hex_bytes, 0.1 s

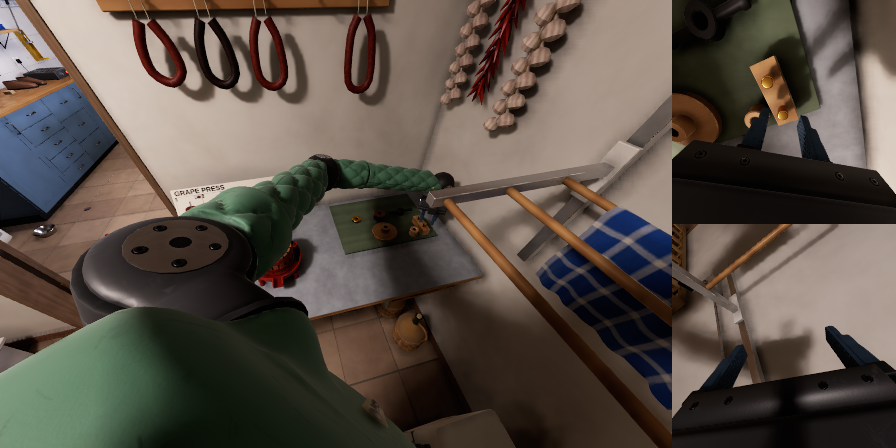R 615 -18 -315, 64 74 18, -1 -23 97, 110. L 416 736 730, 0 100 0, 93 0 -36, 40. Base. Head 46 46. Camera 1619, 0 72 69, 100 0 0

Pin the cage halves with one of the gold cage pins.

8008008008008008000007F97FF843800800800A3C800800800800800
